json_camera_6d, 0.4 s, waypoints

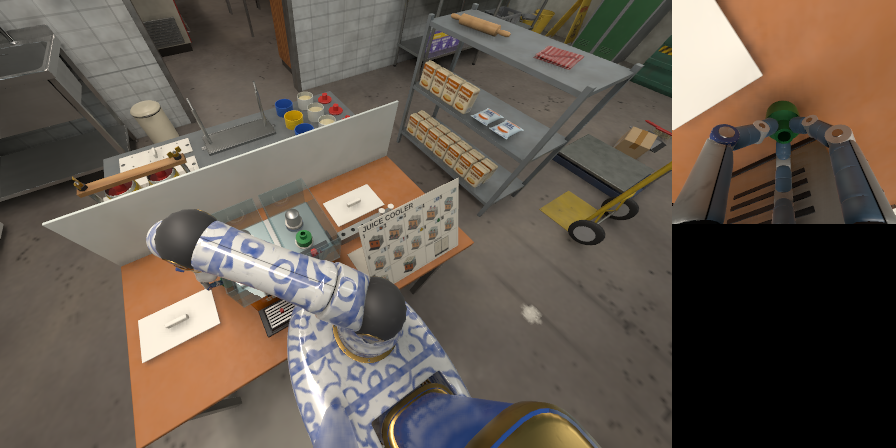R -409 197 867, 7 48 87, 50 -78 39, 17, tips 0 -16 145, 15 7 146, -15 8 146. Base. Camera 879, 0 -55 -84
{"arm": {"position": [-0.409, 0.197, 0.867], "rotation": [-0.864, -0.408, 0.296, 0.499, -0.775, 0.388], "gripper": 0.017, "thumb": [0.000, -0.016, 0.145], "index": [0.015, 0.007, 0.146], "middle": [-0.015, 0.008, 0.146]}, "base": [0.000, 0.000, 0.000]}

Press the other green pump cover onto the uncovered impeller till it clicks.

{"arm": {"position": [-0.410, 0.173, 0.828], "rotation": [-0.864, -0.408, 0.296, 0.499, -0.775, 0.387], "gripper": 0.002, "thumb": [0.000, -0.006, 0.142], "index": [-0.001, 0.000, 0.138], "middle": [0.000, 0.000, 0.138]}, "base": [0.000, 0.000, 0.000]}
